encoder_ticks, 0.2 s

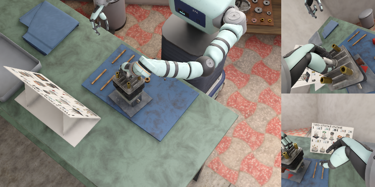R joints 132 97 -98 120 -105 57 -107, 527 -220 314, 19 59 -79, 95 -31 0, 19, tips 13 17 105, 13 61 106, 5 37 62. L joints 101 30 -46 55 132 -101 -7, 607 -6 237, -1 -2 -100, -7 100 -2, 14, tips 12 -27 103, 20 -54 105, 5 -53 104. Torso joints 179. Base. Camera 1276 623 1719, -37 -31 -87, -62 79 -2
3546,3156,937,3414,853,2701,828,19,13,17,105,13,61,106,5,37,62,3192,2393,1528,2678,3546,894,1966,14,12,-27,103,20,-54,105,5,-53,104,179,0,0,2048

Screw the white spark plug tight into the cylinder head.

3546,3156,937,3414,854,2701,827,20,13,18,105,13,61,106,5,37,62,3193,2393,1527,2677,3547,893,1966,0,16,-41,99,19,-46,102,5,-49,102,179,0,0,2048
